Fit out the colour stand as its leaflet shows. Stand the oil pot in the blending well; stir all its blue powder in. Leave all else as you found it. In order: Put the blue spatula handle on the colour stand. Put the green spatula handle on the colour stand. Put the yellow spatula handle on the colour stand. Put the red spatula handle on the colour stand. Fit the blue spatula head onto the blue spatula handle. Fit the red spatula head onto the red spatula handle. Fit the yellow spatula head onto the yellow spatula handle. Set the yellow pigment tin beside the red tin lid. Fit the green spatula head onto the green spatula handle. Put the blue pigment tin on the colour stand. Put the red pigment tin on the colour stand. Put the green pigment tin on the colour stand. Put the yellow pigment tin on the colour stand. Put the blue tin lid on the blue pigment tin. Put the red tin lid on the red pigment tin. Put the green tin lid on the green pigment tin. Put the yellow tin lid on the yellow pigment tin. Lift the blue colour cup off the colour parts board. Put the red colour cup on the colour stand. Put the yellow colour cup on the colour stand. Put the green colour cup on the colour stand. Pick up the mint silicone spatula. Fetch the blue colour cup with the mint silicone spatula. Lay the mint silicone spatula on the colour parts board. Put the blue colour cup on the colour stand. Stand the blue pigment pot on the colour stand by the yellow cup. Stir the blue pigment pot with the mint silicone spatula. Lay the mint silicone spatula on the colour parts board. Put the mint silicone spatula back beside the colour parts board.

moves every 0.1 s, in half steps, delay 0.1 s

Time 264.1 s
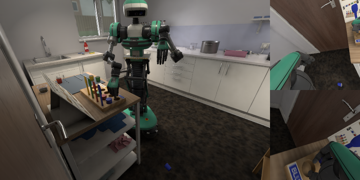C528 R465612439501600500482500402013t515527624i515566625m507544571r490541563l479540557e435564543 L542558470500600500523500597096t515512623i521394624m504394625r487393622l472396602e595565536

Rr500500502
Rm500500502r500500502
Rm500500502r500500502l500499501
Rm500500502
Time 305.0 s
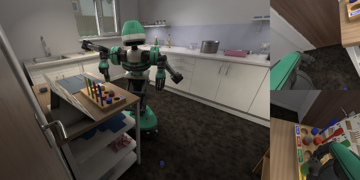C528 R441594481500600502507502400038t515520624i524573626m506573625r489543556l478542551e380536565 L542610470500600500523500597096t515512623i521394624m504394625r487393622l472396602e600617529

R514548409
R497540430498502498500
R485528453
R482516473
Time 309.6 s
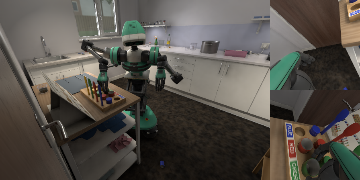C528 R440608465501600500504500400052t515514624i524581626m506580625r490542559l479540553e385536553 L542609470500600500523500597096t515512623i521394624m504394625r487393622l472396602e600617529

R500426500r500500504
R500442500r500500502l500500502
R500466500r500500502l500500502
hold
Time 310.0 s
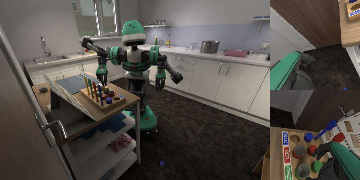C528 R440594465501600500504500400053t515513624i523581626m506581625r490541563l478539558e385533556 L542609470500600500523500597096t515512623i521394624m504394625r487393622l472396602e600617529

Rr500500501
Rr500499501
hold
Rr500499501 B498498500
B494490500
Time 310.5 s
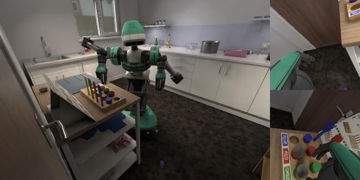C528 R439593465501600500504500400053t515513624i523581626m506581625r490541565l478539559e385532556 L542610470500600500523499597096t515512623i521394624m504394625r487393622l472396602e600617529

B487480500
R494498506500500500500 B481470499
B476464499
B474460499
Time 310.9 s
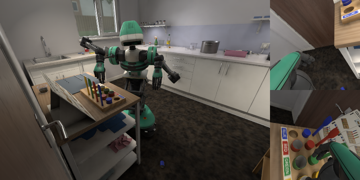C528 R430593474501600501504501400053t515513624i523581626m506581625r490540566l478539559e377532565 L533609479500600501524499597096t515512623i521394624m504394625r487393622l472396602e591617538

B474460500
B476463500
R502500498 B481470500
B487480499
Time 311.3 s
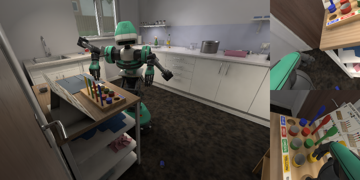C528 R418593488501600500504500400053t515513624i523581626m506581625r490540566l478539559e364532578 L520609492501600500524500597096t515512623i521394624m504394625r487393622l472396602e579617551

B494491499
hold
hold
hold
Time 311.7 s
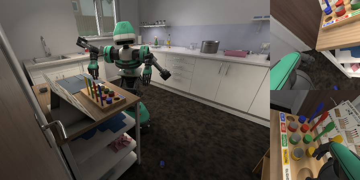C528 R417594489501600501503501400053t515513624i523581626m506581625r490540566l478539559e363532580 L519610493500600501524499597096t515512623i521394624m504394625r487393622l472396602e577617553

hold
hold
hold
hold
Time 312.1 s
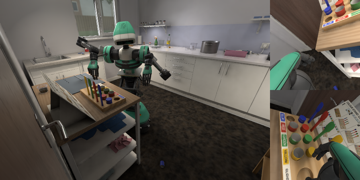C528 R416593489501600500503500400053t515513624i523581626m506581625r490540566l478539559e363532580 L519609494500600500524500597096t515512623i521394624m504394625r487393622l472396602e577617553

hold
Rt500497501i500504501m500495498
Rt499490501i497512501m499482489
Rt500482501i495518500m499468471
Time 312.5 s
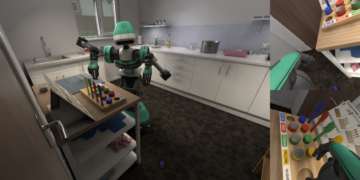C528 R416593489501600501503500400056t515509625i523586627m506574622r490540566l478539559e363532580 L519609494500600500524500597096t515512623i521394624m504394625r487393622l472396602e577617553

Rt500479499i494519498m500469458
Rt500484498i494513497m501483464
Rm501494478
Rt500497499
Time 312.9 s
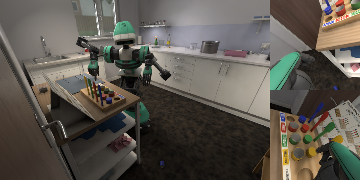C528 R416593489501600501503500400071t515489623i516605624m506545579r490540566l478539559e363532580 L519609493500600500524500597096t515512623i521394624m504394625r487393622l472396602e577617553

Rm500499496
R500498502t500507502i500498501
R501492518500504498500t500513502i500492502
R496486536498508496500t500515500i500489501
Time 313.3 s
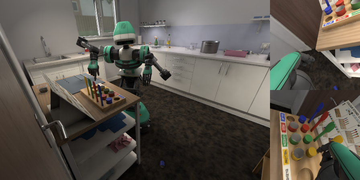C528 R416593490501600501503500400065t515494624i515603625m506544575r490540566l478539559e362532581 L519610493500600500524499597096t515512623i521394624m504394625r487393622l472396602e577617553

R467488552498512496500t500512497i500488501
R434496558498514494500t500509492i500489494
R406506558497516492500t501510486i500488488
R393512553497518490500t501510485i501488482
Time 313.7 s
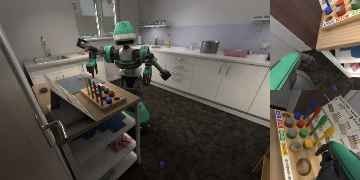C528 R405592501506600498493498400040t515509617i515585620m506544575r490540566l478539559e354540596 L519609494500600500524500597096t515512623i521394624m504394625r487393622l472396602e577617553

R389516547497520492500t501511489i501490487
R387518544497520492500t501512495i501490494
R386520542497518492500t501510498i501489499
R384520540497518492500t500504499i500495500
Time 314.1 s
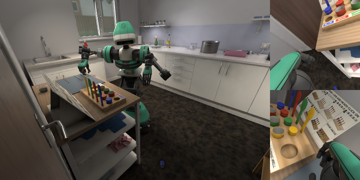C528 R383595509512599494480496402020t517523607i517572608m506544575r490540566l478539559e348564613 L519609494500600500524500597096t515512623i521394624m504394625r487393622l472396602e577617553

R384520538497518492500t501503500i501495500e512610553
R384522536497520492500t499496500i500499499m500500499e519590545
R382522536498520494500t500498499i501496498m500500498r500500499l501500499e521572543
R382522536498520494500t500501500i500498500m500499500r500500501l501500500e522562533
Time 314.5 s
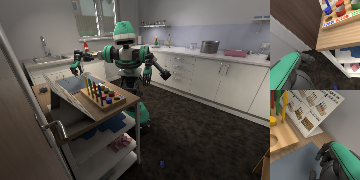C528 R361599516517598489467495406018t517523606i517568607m506544574r490540566l478539559e351584623 L519609494500600500524500597096t515512623i521394624m504394625r487393622l472396602e577617553

R382524534497520492500t501504500m500500501e520550525
R384522532497518492500m500500501r500500501l500500501
R384524534497518492500t500501500i500498500
R384520534498520494500t500503499i501495498m500500498r500500498l500500499
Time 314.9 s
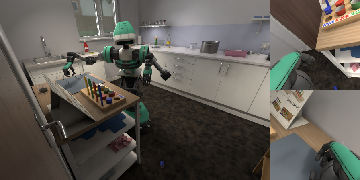C528 R337604523521596485455496411014t517526606i517566608m506543574r490540566l479539560e354593627 L519609494500600500524500597096t515512623i521394624m504394625r487393622l472396602e577617553

R384522534497520492500t500501500i500499500m500501500r501500500l501500500
R384524534495520492500t500501500i500501500m500500501r501500500l501500500
R386522534495520492500m500500501r500500501l500500501e498494498
R386524534496520494500
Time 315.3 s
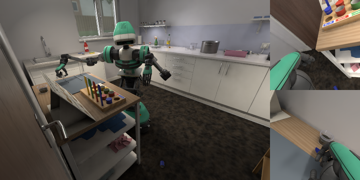C528 R314609529525595479442497418012t517528606i518566608m506543574r491540566l479539559e355594627 L519609494500600500524500597096t515512623i521394624m504394625r487393622l472396602e577617553

R386522534498520494500
R386526534497520492500
R390524531495518492500
R398526529496518494500
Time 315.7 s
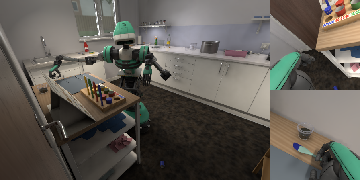C528 R292615536528592474432499426012t517528606i518566608m506543574r490540566l479539560e352590623 L519609493500600500524500597096t515512623i521394624m504394625r487393622l472396602e577617553

R419522523498514496500
R445516516500510498500
R469508510
R482504505500504502500
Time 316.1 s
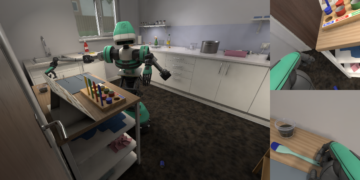C528 R279618539529591471428501431012t517528606i518566608m506543574r490540566l479539560e350584619 L519609494500600500524500597096t515512623i521394624m504394625r487393622l472396602e577617553

R490502503
R494502500
hold
hold
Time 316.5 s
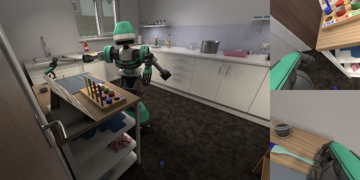C528 R278619539528592471427500432012t517528606i518566608m506543574r490540566l479539560e350583619 L519609494500600500524500597096t515512623i521394624m504394625r487393622l472396602e577617553

hold
R499502486
R494506474498498500500
R492510472e489460479
R489516481e493472478
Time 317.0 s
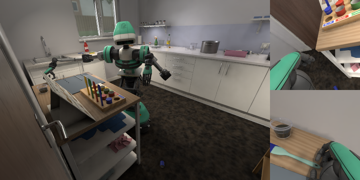C528 R278620536528591470428500431012t517528606i518566608m506543574r490540566l479539560e348579616 L519609494500600500524500597096t515512623i521394624m504394625r487393622l472396602e577617553

R491524487e497502478
R493530490
R500534494
R500526498
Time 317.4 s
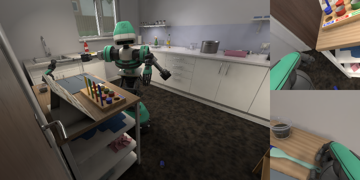C528 R276625533528591470428500431012t517528606i518566608m506543574r490540566l479539560e348581613 L519609494500600500524500597096t515512623i521394624m504394625r487393622l472396602e577617553

R500518500
R500512500
R500510500
hold
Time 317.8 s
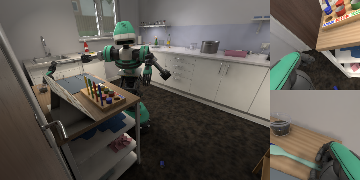C528 R276628533528591470428499431012t518528606i518566608m506543574r490540566l479539560e348582612 L519609494500600500524500597096t515512623i521394624m504394625r487393622l472396602e577617553

hold
Rt499504500i500496500
R500508498t500505500
R500506498i501495500
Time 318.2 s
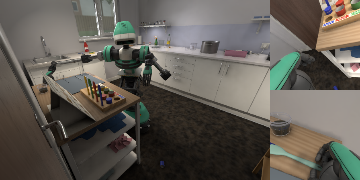C528 R276628533528591470428500431010t518529606i518563608m506543574r490540566l479539560e348582612 L519610494500600500524500597096t515512623i521394624m504394625r487393622l472396602e577617553

R500504498500500500500i501495500
Ri501495500
Rt499503500i500495500
Rt499504500i500495500
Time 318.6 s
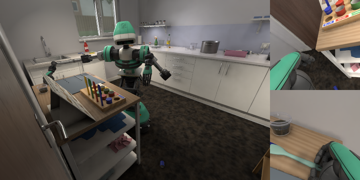C528 R277628533528591471428500431004t518531607i519558608m506543574r490540566l479539560e348582612 L519609494500600500524500597096t515512623i521394624m504394625r487393622l472396602e577617553

Ri500495500
Rt500501499i500499499
Rt500504497i501496497m500500499r500500498l500500498
Rt501508495i502493495m500500497r500500497l501500497
Ri502492495
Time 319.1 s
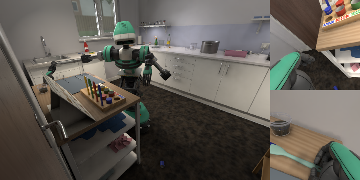C528 R276628532528591470428500431003t518532607i518557608m506543574r490540565l479539559e348582612 L519609494500600500524500597096t515512623i521394624m504394625r487393622l472396602e577617553

Rm500500497r500500497l501501497
Rt500506498i500495498m500500497r500500497
R500500500t499496503i499504504m500500499r500500499l500500499
Rt499501503i499500504m500500504r500500504l500499504
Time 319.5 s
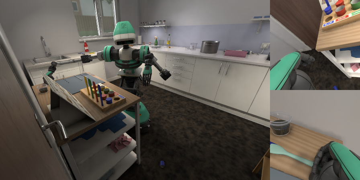C528 R276628532528591470428500431000t519539603i520550604m506543569r490540562l479540555e348582612 L519609493500600500524500597096t515512623i521394624m504394625r487393622l472396602e577617553

R500504500
Rt499502502
Rt499504501
R500508500
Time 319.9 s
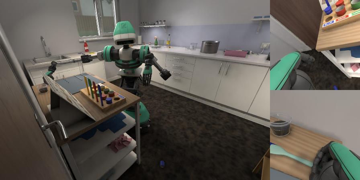C528 R276627532528591470428499431000t518539606i519551608m506543574r490540566l479539560e348582612 L519609494500600500524500597096t515512623i521394624m504394625r487393622l472396602e577617553

hold
Rt500501499i501498499
Rt500504497i501494497m500500498r500500498l500501498
Rt501507496i502491495m500500497r500500497l500500497
R500506500t501508496l501500497
R500504500m500500498r500500498l501500498
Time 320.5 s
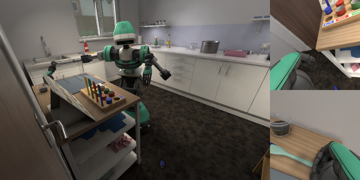C528 R276628532528591470428499431000t518540606i519550607m506543571r490540564l479539557e348582612 L519609494500600500524500597096t515512623i521394624m504394625r487393622l472396602e577617553

R500502500t500506497i501496497
R498502498t500499499i500504499m500500501r500500501l500500501
Rt500493502i499511501m500500502r500500502
R496502496t499491501i498512501l500500502
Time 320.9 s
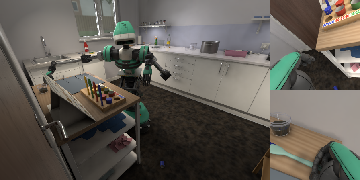C528 R276628532528591470428500431000t518539605i519554607m506543571r490540564l479539557e348582611 L519609494500600500524500597096t515512623i521394624m504394625r487393622l472396602e577617553

Rt499491502m500500502r500500502l500500502
Rt499492501i499505500m500500502
Ri500502500
Rl500500501
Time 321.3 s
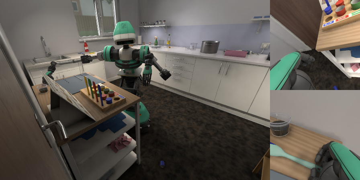C528 R276628532528591470428500431008t518531606i518563607m506543574r490540566l479539559e349583610 L519609493500600500524500597096t515512623i521394624m504394625r487393622l472396602e577617553

hold
hold
hold
R502500502
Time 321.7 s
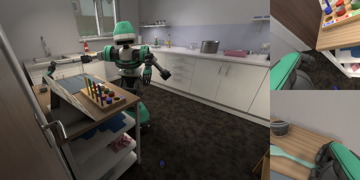C528 R276628532528591471428500431008t518531606i518563608m506543574r490540566l479539560e348583610 L519609493500600500524500597096t515512623i521394624m504394625r487393622l472396602e577617553

R504500502498500500500
R504504502
R502506502
R500498500
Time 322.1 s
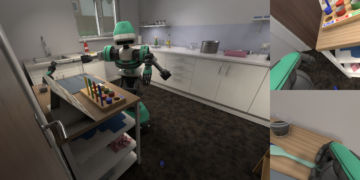C528 R276628532528591470428499431006t518532606i518563608m506543574r490540566l479539560e348582611 L519609494500600500524500597096t515512623i521394624m504394625r487393622l472396602e577617553

hold
hold
hold
hold
R500500500
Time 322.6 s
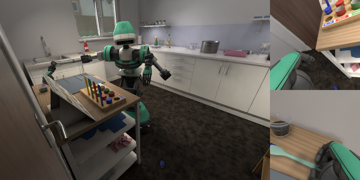C528 R276627532528591470428500431009t517529607i518563608m506543574r490540566l479539560e349582611 L519609494500600500524500597096t515512623i521394624m504394625r487393622l472396602e577617553

hold
R498500500t499500500
R496502498
R496502496t500501500
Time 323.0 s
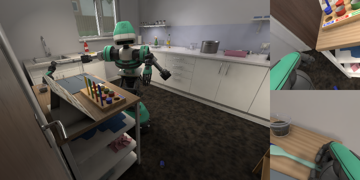C528 R276627532528591470428499431010t517529607i518563608m506543574r490540566l479539560e349583610 L519609494500600500524500597096t515512623i521394624m504394625r487393622l472396602e577617553

R494504496t500502499
R496504496
R494502496t500502499
R494500496t500501500
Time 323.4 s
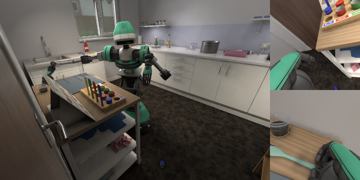C528 R275628531528591470428500431008t517530606i518563608m506543574r490540566l479539560e349584608 L519609493500600500524500597096t515512623i521394624m504394625r487393622l472396602e577617553

R494500494500502500500
R496504496
R496504496
R498504498
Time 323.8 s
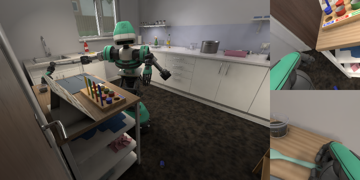C528 R274629530528591470427500431008t517531606i518563608m506543574r490540566l479539560e349585605 L519609493500600500524500597096t515512623i521394624m504394625r487393622l472396602e577617553

R500504498
R500506500
Rt500500501
hold
hold
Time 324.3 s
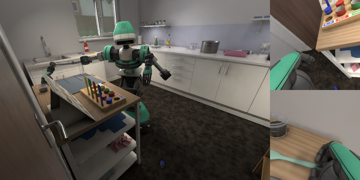C528 R274629530528591470427499431007t518531606i518563608m506543574r490540566l479539560e349585605 L519609494500600500524500597096t515512623i521394624m504394625r487393622l472396602e577617553

Rt499504501i500495500
hold
R500504500
Rt500503500i501495500
Rt500500499i501497498l500500499
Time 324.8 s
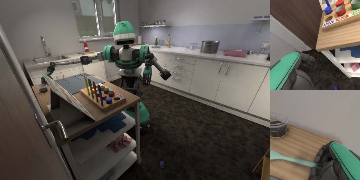C528 R274629530528591470427499431003t518534607i518560608m506543574r490540566l479539560e349585605 L519609494500600500524500597096t515512623i521394624m504394625r487393622l472396602e577617553

Rt500504497i501494496m500500497r500500498l500500497
R500504498t500507496i501492495r500500497l501500497
Ri501493496m500500497
Rt500509496i501492496m500500497r500500497l501501497
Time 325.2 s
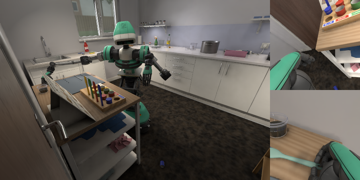C528 R274629530528591470427499431002t518533606i518559607m507543571r490540563l479539557e349585605 L519609494500600500524500597096t515512623i521394624m504394625r487393622l472396602e577617553

Rm500500497r500500497
Rm500500497
R500504500m500500497r500500497l500500498
hold
Rt500508496m500500497r500501497l500500498
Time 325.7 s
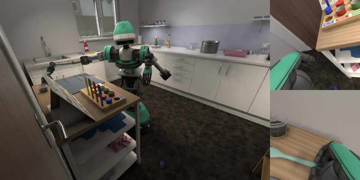C528 R274629530528591470427499431002t518534606i518559607m507543567r491540560l479540554e349585605 L519609494500600500524500597096t515512623i521394624m504394625r487393622l472396602e577617553

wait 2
R500500500m500501498r499501499l500501499
R500496500
R500488500
R500482500t500506498i501494498m500501499r500501499l500501499
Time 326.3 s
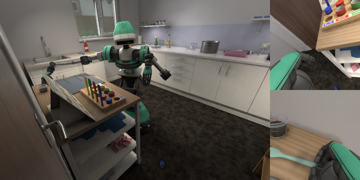C528 R274629530528591470427500431003t518534606i518559607m507544563r490541557l479541552e349585605 L519610493500600500524500597096t515512623i521394624m504394625r487393622l472396602e577617553

R502476500t500503498i501496499
R502472500
R500466502m500500501r500501500l500500501
R500462502
